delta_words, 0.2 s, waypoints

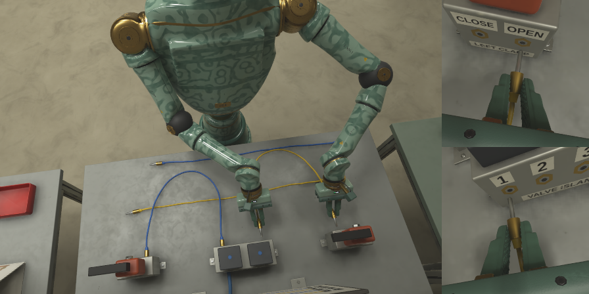R 85 1020 165, 19 74 -64, -98 14 -14, 15. L 346 1020 197, 13 79 -60, -99 7 -12, 15. Base. Camera 1083, -4 91 41, 100 5 0

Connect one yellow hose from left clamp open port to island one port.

R right 2 down 5 near 11 tipaway 0 close 15 L right 2 down 5 near 10 tipaway 0 close 15 B500500500
